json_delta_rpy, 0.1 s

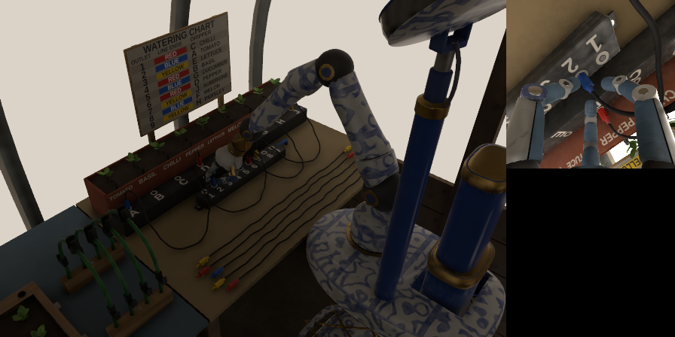R 595 118 74, 48 22 -85, 77 36 53, 33, tips 0 -24 146, 21 13 147, -21 13 147. Base. Camera -322 887 1037, 55 -57 -62, -73 -69 -1

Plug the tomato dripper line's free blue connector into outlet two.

{"arm": {"position": {"x": -1.1, "y": -0.7, "z": 0.0}, "grip": 0.37, "index": {"index_x": 1.3, "index_y": 0.5, "index_z": 0.8}, "middle": {"middle_x": 1.2, "middle_y": -1.3, "middle_z": 0.8}}}
